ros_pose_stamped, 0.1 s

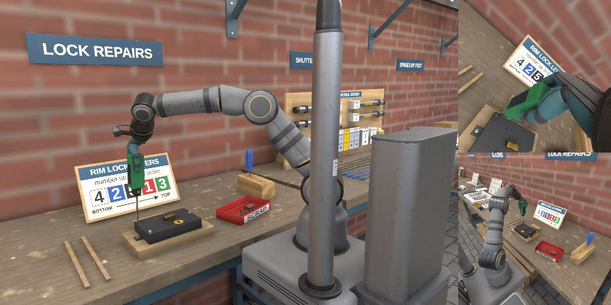R 504 341 1121, 0 4 -100, 99 -13 0, 36, tips 11 12 104, 20 59 105, 5 62 105. Base. Camera -431 655 1352, 79 -57 -20, -59 -81 -3
pose: {position: {x: 0.5044, y: 0.3410, z: 1.1207}, orientation: {x: -0.751, y: -0.660, z: -0.014, w: 0.016}}
gripper: {position: 0.0362}
thumb: {thumb_x: 0.0112, thumb_y: 0.0116, thumb_z: 0.1043}
index: {index_x: 0.0195, index_y: 0.0592, index_z: 0.1052}
middle: {middle_x: 0.0055, middle_y: 0.0616, middle_z: 0.1054}
base: {forward: 0.0000, left: 0.0000, turn_left: 0.000}

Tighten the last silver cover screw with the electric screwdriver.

pose: {position: {x: 0.5047, y: 0.3403, z: 1.1228}, orientation: {x: -0.694, y: -0.720, z: -0.012, w: 0.016}}
gripper: {position: 0.0210}
thumb: {thumb_x: 0.0268, thumb_y: 0.0496, thumb_z: 0.0908}
index: {index_x: 0.0172, index_y: 0.0433, index_z: 0.1008}
middle: {middle_x: 0.0041, middle_y: 0.0444, middle_z: 0.0991}
base: {forward: 0.0000, left: 0.0001, turn_left: 0.000}
